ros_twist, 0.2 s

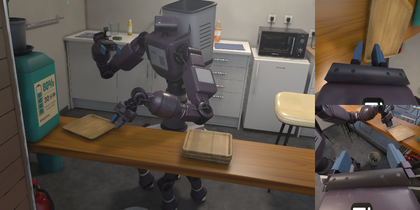R 462 -90 1165, -3 96 -29, 99 7 11, 94. L 666 391 933, 59 -22 -78, 35 -80 49, 26. Camera 1222 1596 1574, -51 -77 -38, -84 53 4

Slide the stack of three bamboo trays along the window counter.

right_twist: {linear: {x: 0.000, y: 0.000, z: 0.000}, angular: {x: 0.00, y: 0.00, z: 0.00}}
right_gripper: {position: 0.094}
left_twist: {linear: {x: -0.064, y: 0.039, z: 0.108}, angular: {x: -0.03, y: 0.04, z: 0.04}}
left_gripper: {position: 0.030}
